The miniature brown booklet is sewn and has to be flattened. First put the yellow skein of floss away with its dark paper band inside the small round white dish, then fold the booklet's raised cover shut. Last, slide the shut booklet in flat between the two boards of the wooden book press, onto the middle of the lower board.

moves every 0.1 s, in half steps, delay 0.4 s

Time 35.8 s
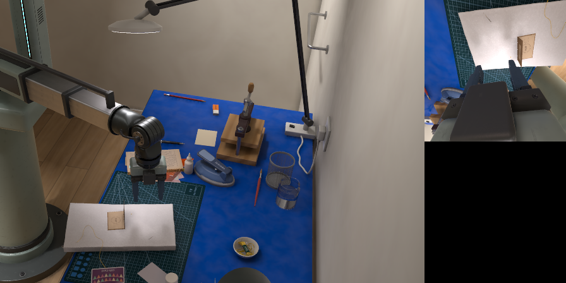C536 R473753518500600499402500481058e454697533

hold
R498514502
R496526501
R488534497
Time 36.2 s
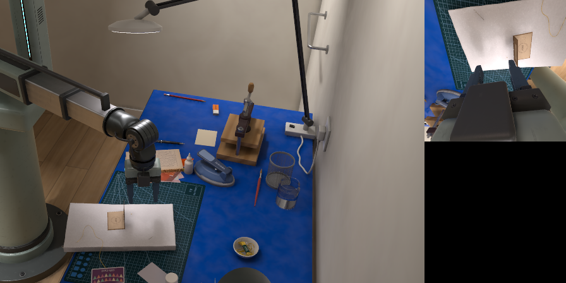C536 R470755518500600500402500482058e450700534

R480534496
R472524496
R468512495
R468510495
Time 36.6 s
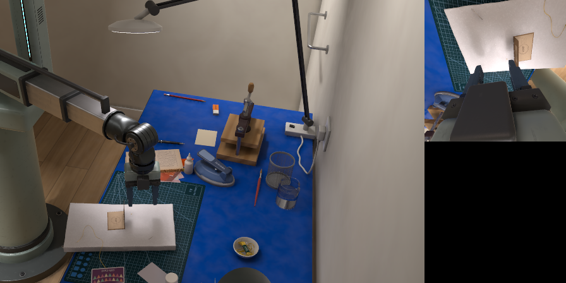C536 R470758519500600500402500482058e450702534

R473516494
R479522495
R484524497
R490522500
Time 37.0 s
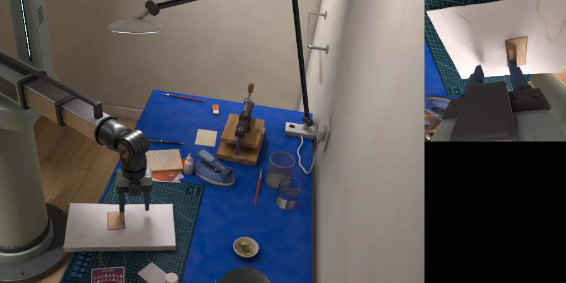C536 R464763517500600500402500482058e445707533

R496520499
R498514500
R500510500
R500508500
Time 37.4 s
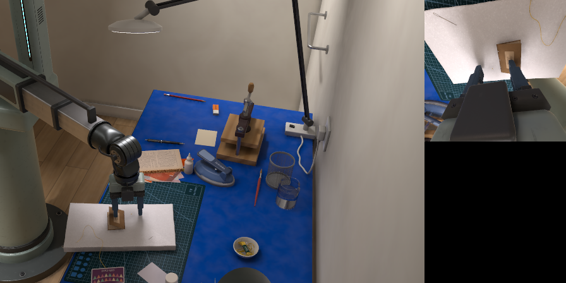C536 R459768517500600500402500482058e440711533

R500506500
R500504500
hold
R500502500
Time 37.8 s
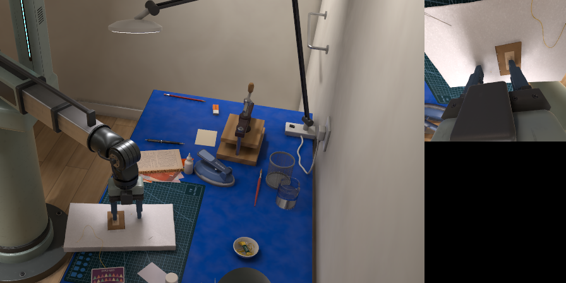C536 R459771516500600500402500482058e439713533

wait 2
R495494503
R488488508
R474490515502500500500
R465496521
R462502522
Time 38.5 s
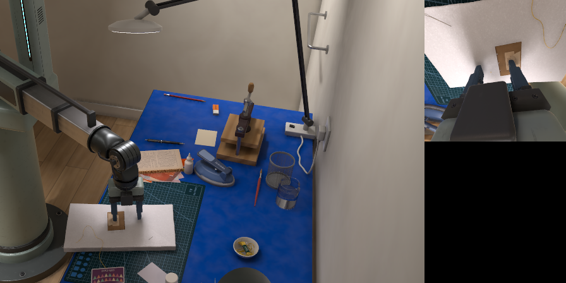C536 R459771516500600500402500482058e439714533

R469506518
R481510510
R493514503
hold
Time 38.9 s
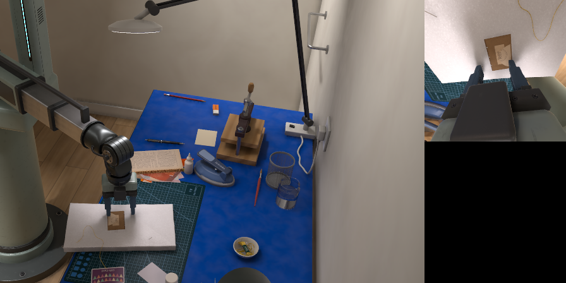C536 R453770520500600500402500482058e435713535

R500506500
hold
hold
R500502500500500500488
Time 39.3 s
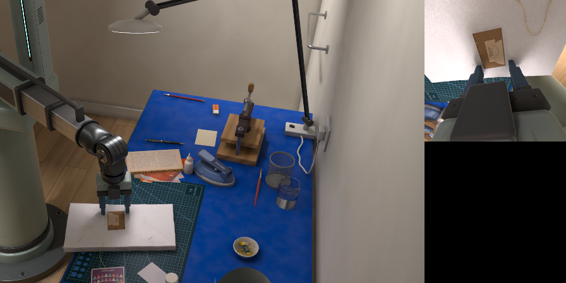C536 R449772522500600500402500482058e430714538

hold
hold
hold
hold
hold
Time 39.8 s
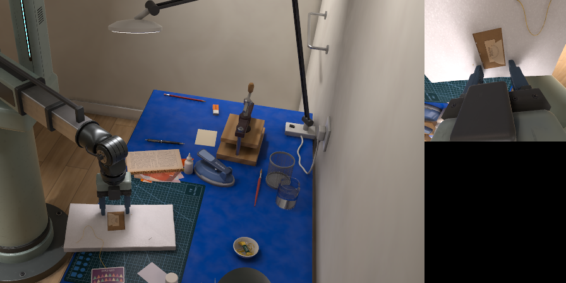C536 R449772522500600500402500482058e430715538

R502486500500496500500
R503468503500492500500
R503446507500488500500
R504430511500484500500
R512430527500480500500
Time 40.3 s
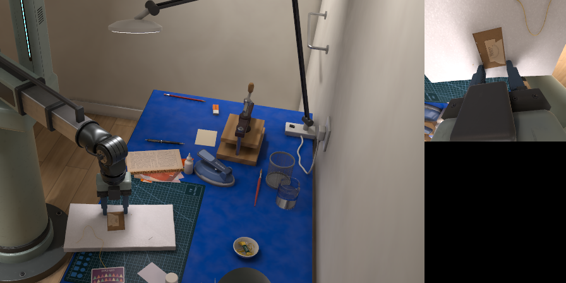C536 R449772522500600500402500482048e430715538

R520434548500476500500
R529456570500474500500
R536476586500474500500
R542490595500474500500
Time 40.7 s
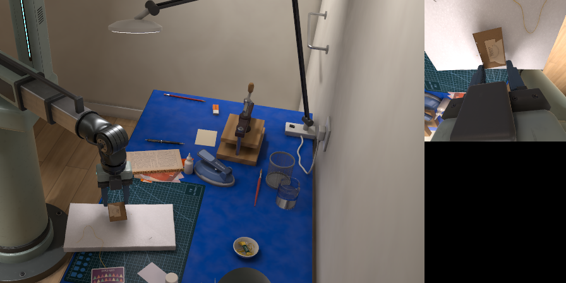C536 R450764523500600500403500475048e431706539

R542498597500474500500
R541502599502476500500
R543502602502476500500
R543500600500476500500
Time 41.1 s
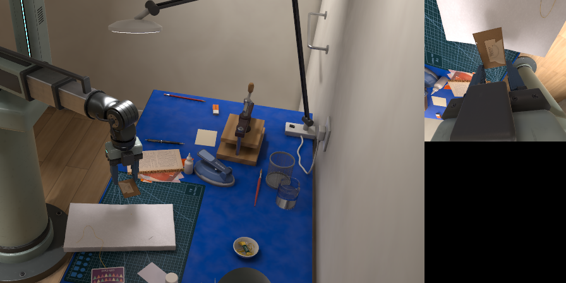C536 R456751537500600500410500456048e436697552

R543500600500476500500
R543500600502476500500
R543500600502476498500
R542500597500476498500
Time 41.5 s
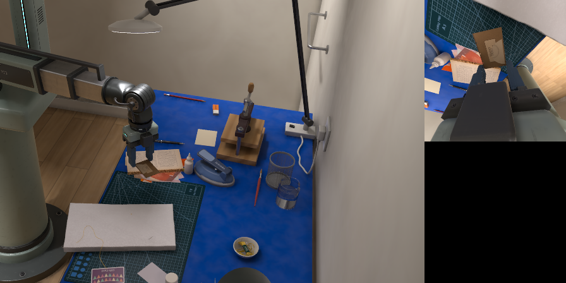C536 R465751559500600500420500440048e443697570

R541500599500474500500
R542500597502476500500
R543500600502476500500
R544504598500476500500
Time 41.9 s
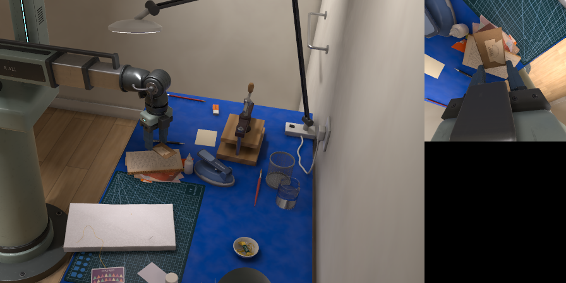C536 R475751580500600500432500426048e451697589

R545508594500474498500
R544518586502474498500
R545528576502476500500
R546542561500478500500
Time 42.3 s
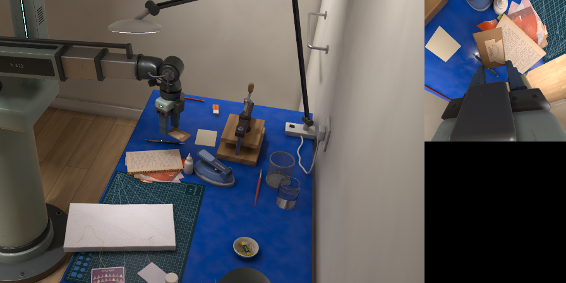C536 R483751599500600500445500416048e460697607

R544552543500480500500
R545554528500484500500
R549548517502486498500
R551530503
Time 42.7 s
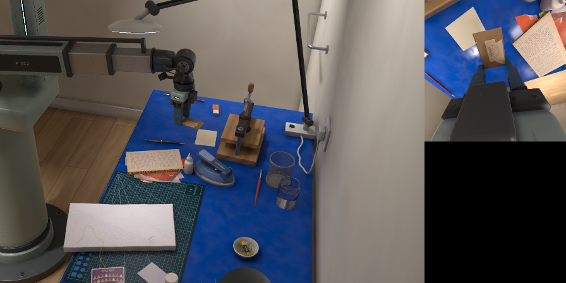C536 R493755621500600500464500407048e469700623

R552516495500496500500
R543506493
R532504493
R517502496
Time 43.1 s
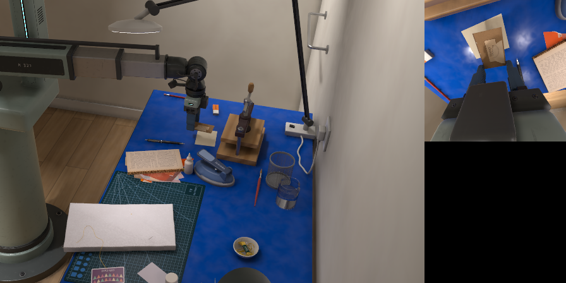C536 R502765627500600499475499403048e478709629

hold
R498498500
hold
hold
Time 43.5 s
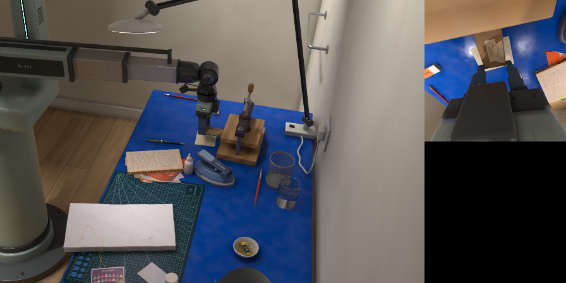C536 R513768627500600500478500402048e488711628

hold
R515502497
R530504494
R538504494
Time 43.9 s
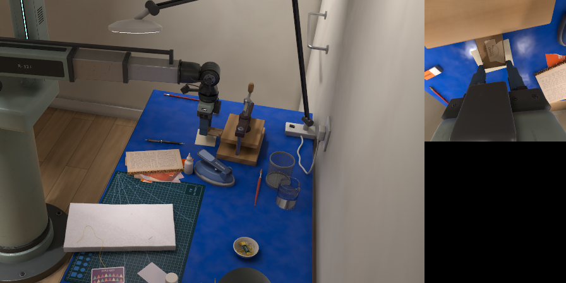C536 R513768626500600500478500402048e488711628

R541504493
R538506494
R534508495
R523510497
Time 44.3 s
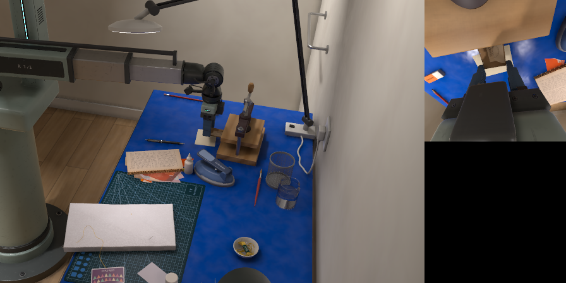C536 R516769626500600500478500402048e491712627

R515510497500500500509
hold
R502502498
R500502500
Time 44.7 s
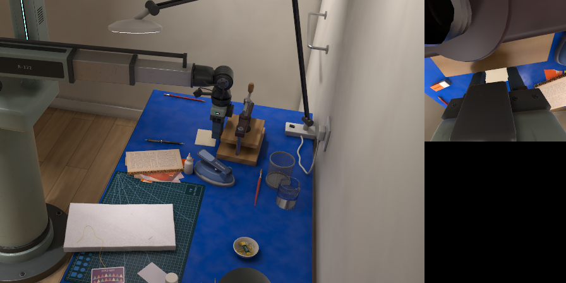C536 R525770624500600500478500402048e500713626

hold
hold
hold
hold
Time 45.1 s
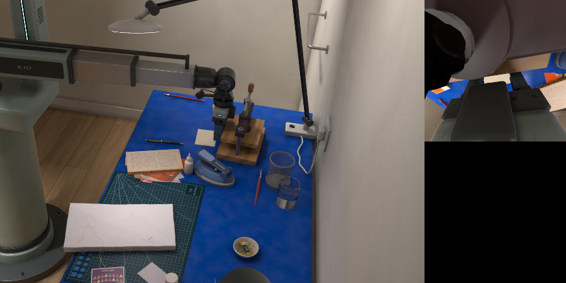C536 R526771624500600500478500402057e502714625

R493494503495496497500
R489488504491490494500
R489488502491492494500
R496496499497496497500
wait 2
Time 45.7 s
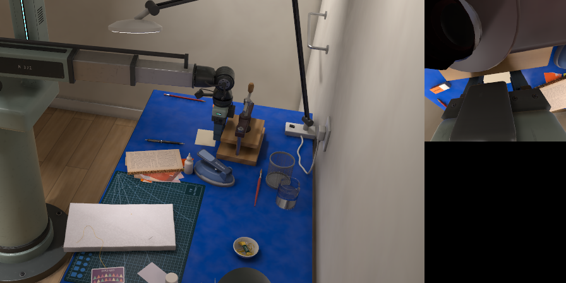C536 R526771624501600499479499402057e501713626

hold
R496494501499492494492
R489488502499482485500
R484484500499472477500
R486484499498462473500
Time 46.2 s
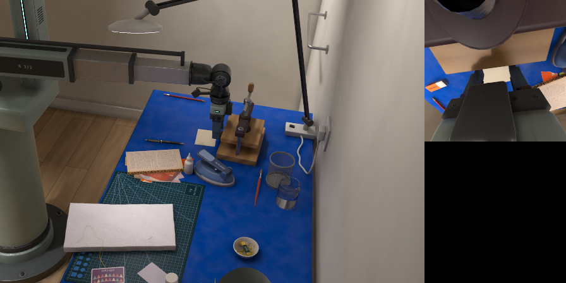C536 R525769624503600495483496402057e498712628

R488486499494456470500
R492488500491456467500
R494488501485456468500
R496490499479456467500
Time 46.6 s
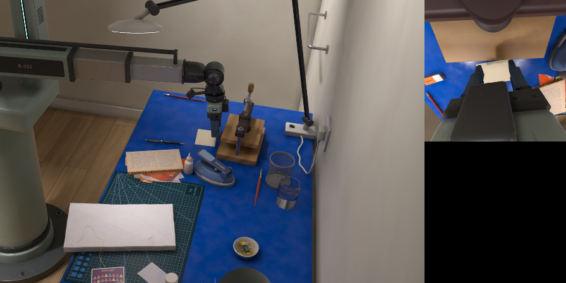C536 R523767624514599496495496400053e490711628

R498492500476458468500
R498492498474460468500
R500494498470462469500
R502496498468464470503
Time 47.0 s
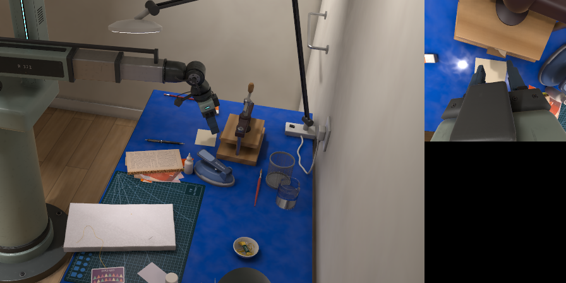C536 R521765624534594498522489403049e474711627

R504496499466466470500
R504496499464468469500
R506498499461470471500
R509498498459472470500
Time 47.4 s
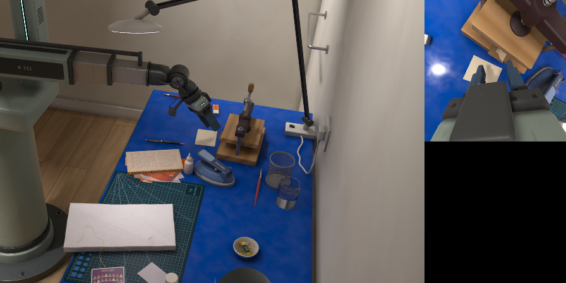C536 R520763624560580495547460421049e461716628

R511498498457474470500
R513498499455476472500
R515502497459480474500
R517502498464486478500
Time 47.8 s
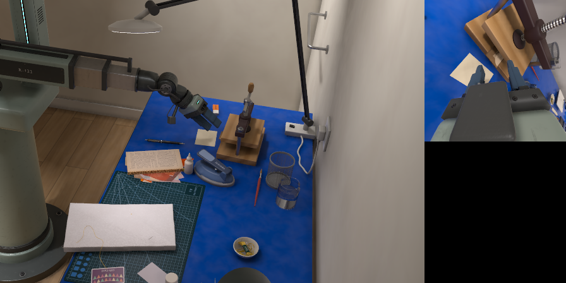C536 R522762624577563492551431448052e452724629

R517502498475492484500
R516504500486496491500
R511504498495498497500
hold
